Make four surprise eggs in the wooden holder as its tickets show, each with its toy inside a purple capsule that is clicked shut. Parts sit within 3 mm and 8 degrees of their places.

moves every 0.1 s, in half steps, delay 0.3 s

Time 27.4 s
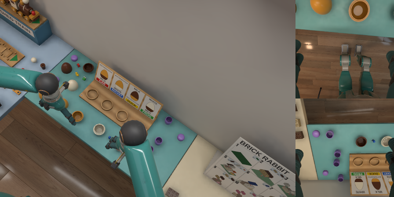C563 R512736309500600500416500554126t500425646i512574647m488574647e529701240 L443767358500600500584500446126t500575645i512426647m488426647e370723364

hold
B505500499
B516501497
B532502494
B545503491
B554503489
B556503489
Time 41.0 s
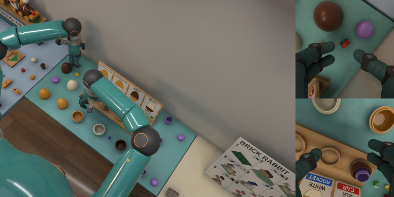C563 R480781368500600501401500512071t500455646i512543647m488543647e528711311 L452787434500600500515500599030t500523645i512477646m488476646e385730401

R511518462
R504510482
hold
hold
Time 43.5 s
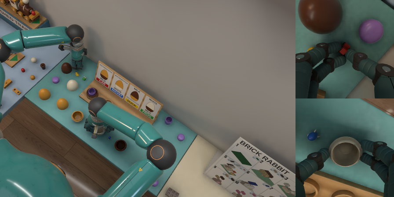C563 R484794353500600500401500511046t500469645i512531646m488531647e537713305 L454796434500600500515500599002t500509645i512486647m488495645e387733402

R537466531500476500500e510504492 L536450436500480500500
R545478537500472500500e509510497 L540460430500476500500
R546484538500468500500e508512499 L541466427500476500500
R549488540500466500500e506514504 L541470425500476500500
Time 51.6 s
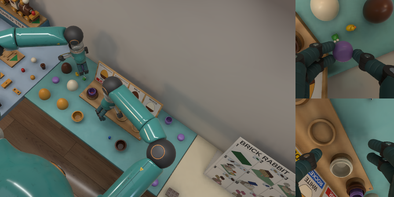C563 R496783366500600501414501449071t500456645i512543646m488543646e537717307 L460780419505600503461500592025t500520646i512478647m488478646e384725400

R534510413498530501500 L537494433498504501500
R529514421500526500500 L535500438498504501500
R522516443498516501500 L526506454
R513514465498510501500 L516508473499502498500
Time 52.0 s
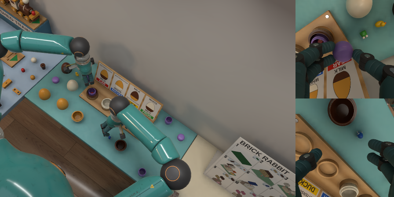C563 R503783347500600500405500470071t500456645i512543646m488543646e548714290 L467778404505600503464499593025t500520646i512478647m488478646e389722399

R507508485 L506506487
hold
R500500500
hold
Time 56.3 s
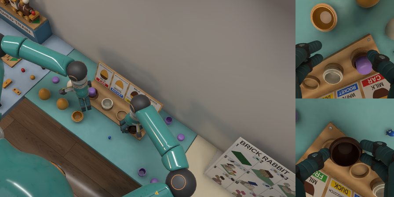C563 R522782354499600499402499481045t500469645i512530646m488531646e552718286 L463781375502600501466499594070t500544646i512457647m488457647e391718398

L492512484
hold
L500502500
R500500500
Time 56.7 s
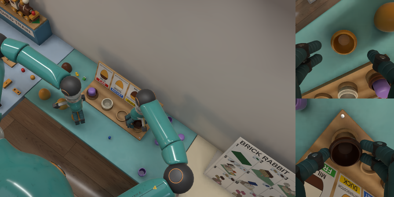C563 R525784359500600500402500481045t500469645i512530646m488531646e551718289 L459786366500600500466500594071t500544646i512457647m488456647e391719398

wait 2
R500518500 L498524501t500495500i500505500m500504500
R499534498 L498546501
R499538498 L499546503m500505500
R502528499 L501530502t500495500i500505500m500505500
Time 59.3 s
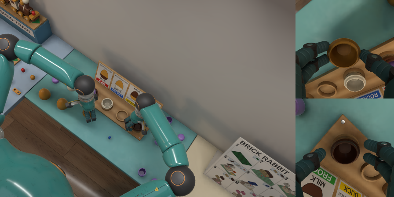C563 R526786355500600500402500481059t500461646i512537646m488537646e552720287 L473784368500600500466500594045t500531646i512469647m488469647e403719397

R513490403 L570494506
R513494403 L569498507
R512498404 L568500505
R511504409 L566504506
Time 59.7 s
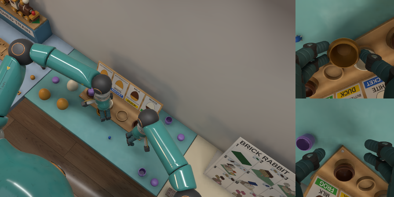C563 R528781336501600500402501481060t500461645i512538646m488538646e557717269 L488782369500600500466500594045t500531646i512469647m488469647e415719393

R509510416 L562508505
R507514438 L544512505
R505512462 L525510504
R503506484 L510506503
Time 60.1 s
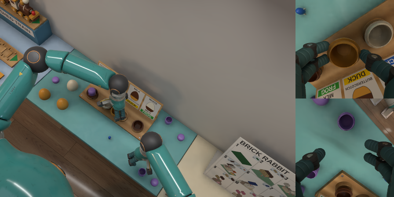C563 R531781316501600501402501481060t500461645i512538646m488538646e559720248 L502782370500600500466500594045t500531646i512469647m488469647e428722388

R500502496
L500502500
hold
R500504500t500504500i500496500m500496500 L500502500
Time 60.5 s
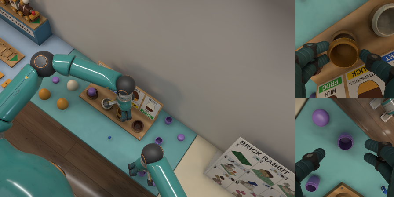C563 R532783308501600500402501481060t500461645i512538646m488538646e558723238 L507784370500600500466500594045t500531646i512469647m488469647e434724385

R500516500t500505500i500495500m500495500 L502516499
R500530500t500505500 L502532499
R502536499t500505500i500495500m500495500 L502536499
R502532499501500502500t500505500i500495500m500495500 L500526500
R500524500t500505500 L500518500
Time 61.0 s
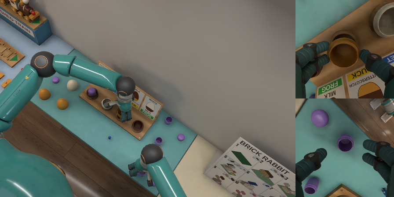C563 R532785308501600500402501481054t500464646i512535646m488535646e559723239 L507786370500600500466500594045t500531646i512469647m488469647e434724385

R500518500t500505500i500496500m500495500e499496503 L500512500
R500512500t500505500i500496500m500496500
Rt500505500i500496500m500496500
R500502500t500505500i500496500m500496500
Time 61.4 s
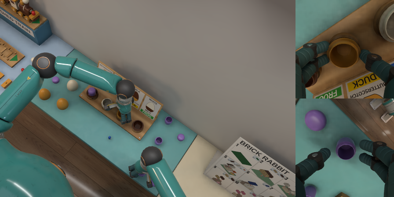C563 R532792308500600500402500481042t500470646i512529646m488529646e559724239 L508791370500600500466500594044t500531646i512469647m488469647e435727386

Rt500505500i500496500m500496500
Rt500505500i500496500m500496500
Rt500505500i500496500m500496500
Rt500501500i500496500m500501500
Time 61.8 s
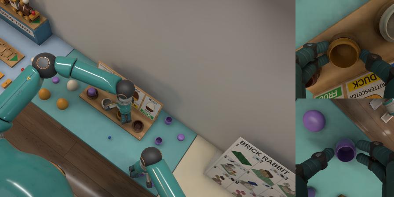C563 R532793308500600500402500481031t500476646i512525646m488524646e559724239 L508792370500600500466500594044t500531646i512469647m488469647e435727386

Rt500502499i500501500m500499500
Rt500505498i500498499m500497499
Rt500508498i500496499m500494499
Rt500507498 Lt500493499i500506499m500505499
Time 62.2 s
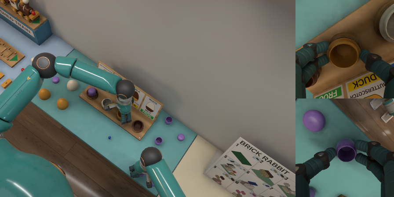C563 R532793308500600500402500481028t500478646i512523647m488524647e559724239 L508791370500600500466500594044t500531646i512469647m488469647e435727386

R500490500i500495499 Lt500498500i500502500m500502500
R500480504 L499502498t500501500i500499500m500499500
R490468519m500494498 Lt500502500i500498500m500498500
R480460537 L500498500t500503500i500496500m500496500
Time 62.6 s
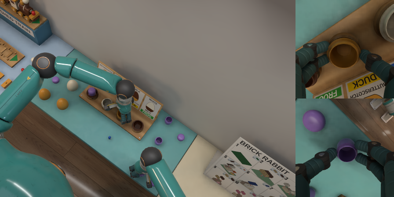C563 R532793308500600500402500481027t500480645i512523646m488524647e559724239 L508792370500600500466500594045t500531646i512469647m488469647e435727386

R471464553 L498486501t500504500i500495500m500495500
R466474564t500507498 L492472503t500510500i500490500m500490500
R464480569i500495499 L469460507
R462484570e486476584 L442454515
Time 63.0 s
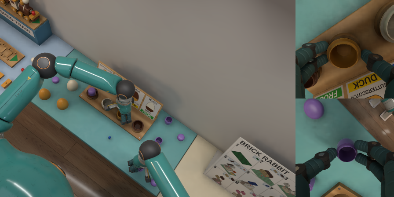C563 R528785315500600500402500481026t500480645i512523646m488523646e559720247 L507791370500600500466500594051t500534646i512466647m488466647e435727386

R460486570e481476582 L417458522
R460488570i500494498m500493498 L402468523e407470532
R462488570 L398478523
R462490570t500508497 L398484523
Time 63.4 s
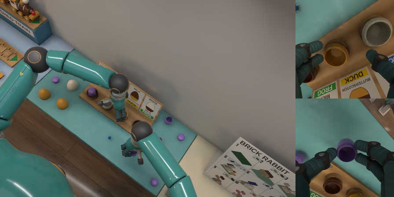C563 R520781330500600500402500481026t500480645i512522646m488523646e557715266 L496782373501600500466500594068t500543646i512458647m488458647e423721391

R462492570 L396490525
R462492570 L395492526
R461492572e460492570 L395494526
R462494570 L394496524
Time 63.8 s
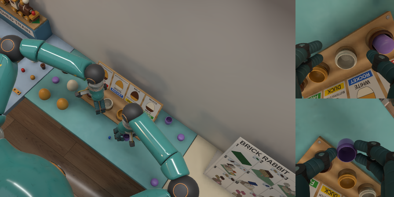C563 R512779344500600500402500481026t500480645i512522646m488523646e553713278 L477778378501600500466500594068t500543646i512458647m488458647e407718396

R462494570 L394502524e392504491
R461496572 L396504525
R461498572 L396508525
R462500570 L396514525501498502500
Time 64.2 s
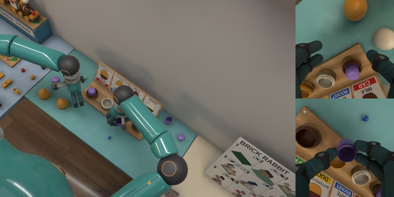C563 R503777361499600500402499481026t500480645i512522646m488523646e543713297 L451778384501600500466500594068t500543646i512458647m488458647e377719397

R463502567501502497500e444508557 L400516524
R465506562e444508550 L410518521
R475508548502500499500e458508537 L431518515
R485508529e478510521 L457514510
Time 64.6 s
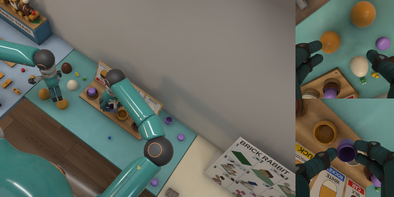C563 R496777374499600500402499481026t500480645i512522646m488523646e535715308 L432780389501600500465500594068t500543646i512458647m488458647e359722393

R494504513 L482506504
L494502502
R500500500
hold
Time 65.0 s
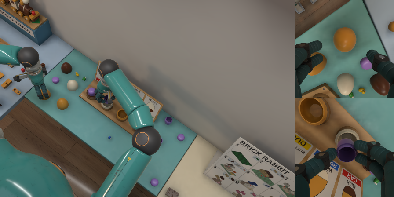C563 R491778383500600500402500481026t500480645i512522646m488523646e525717317 L419783392500600500465500594068t500543646i512458647m488458647e344726386

R500504500 L502506499t500496500i500504500m500504500
R499520498 L502536499t500495500i500505500m500505500
R497536497 L502566499
R499538498 L500564500t500495500i500505500m500505500
R500530500 L500544500t500495500i500505500m500505500
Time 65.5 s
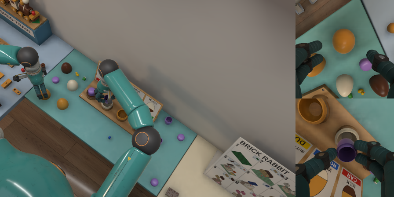C563 R491779383500600500402500481026t500480645i512522646m488523646e525717317 L419784392500600500465500594067t500542646i512458647m488458647e344726386

R499520498 L500524500t500495500i500505500m500505500
R499512498 Lt500495500i500505500m500505500
R500506500 L500502500t500494500i500506500m500506500
Lt500494500i500506500m500506500
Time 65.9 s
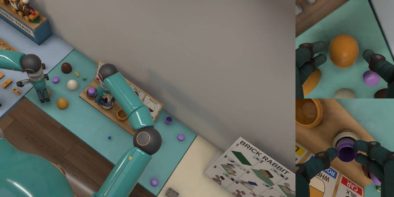C563 R491786383500600500402500481026t500480645i512522646m488523646e527721318 L419796392500600500465500594054t500535646i512465647m488465647e345728387

Lt500497500i500506500m500506500
Lt500496499i500502499m500502499
Lt500493498i500504499m500504499
Lt500489497i500506498m500506498
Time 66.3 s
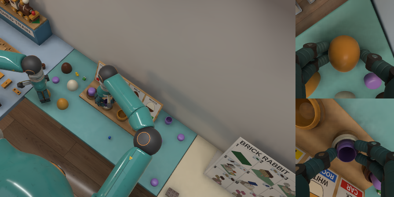C563 R490787383500600500402500481026t500480645i512522646m488523646e527721318 L419797392500600500465500594044t500532646i512470647m488470647e345728387

Rt500506498i500496499m500495499 L500498500i500507498m500507498
R500500500t500502500i500498500m500498500 L500488500i500508498m500508498
R500498500t500499500i500501500m500501500 L504476500
Rt500498500i500502500m500502500 L520458501
R501496502t500497500i500503500m500503500 L537444503
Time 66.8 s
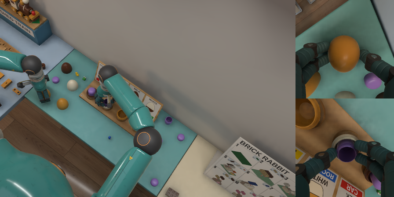C563 R490787383500600500402500481027t500479645i512522646m488523646e527721318 L419796392500600500465500594043t500530646i512470647m488470647e345728387

R500486500t500496500i500504500m500504500 L557444505e554476525
R500476496t500493500i500505500m500505500 L572450503e571474529
R504468475i500503500m500502500e509474479 L578458503e579476530
R507468450i500502500m500501500e525468465 L582466504e582480527
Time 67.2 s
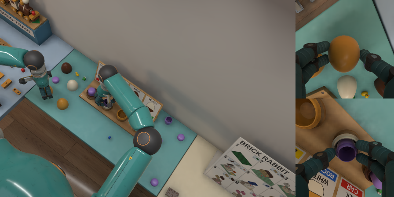C563 R490787383500600500402500481032t500477646i512525646m488526647e527721318 L424787393500600500465500594043t500530646i512470647m488470647e348727389

R508478429e540470451 L587470504e587482523
R509498416e548480446 L589476505e588486519
R512510410e549486443 L589484505e588490514
R512516412e546490445 L589492505e586492509
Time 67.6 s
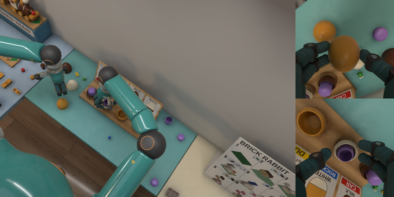C563 R491780373500600501402500481041t500470646i512528646m488529647e532715311 L444777394500600500465500594043t500530646i512470647m488470647e369721396

R509524416e541498449 L585504505
R508526423e534500453 L579510505
R507524444 L559514504
R505518466498500501500 L537514501
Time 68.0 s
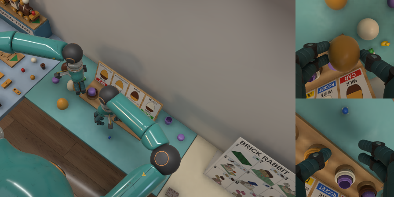C563 R494783355500600501402501481042t500470646i512529646m488529647e542712298 L463775394500600500465500594043t500530646i512470647m488470647e388719398

R501510485 L515510501
hold
hold
hold
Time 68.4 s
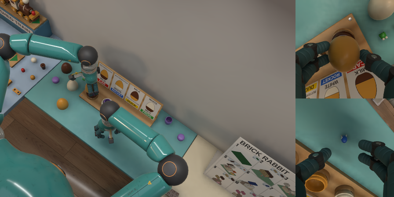C563 R495787346500600501402500481042t500470646i512529646m488529647e545713293 L472778395500600500465500594043t500530646i512470647m488470647e397720398

hold
R500512500t500505500i500495500m500495500 L503522501t500491498i500507499m500507499
R502522499 L504544500t500492498i500506499
R503526501t500505500m500495500 L504548499m500506499
R501526502t500505500i500495500m500495500 L502536499t500493498
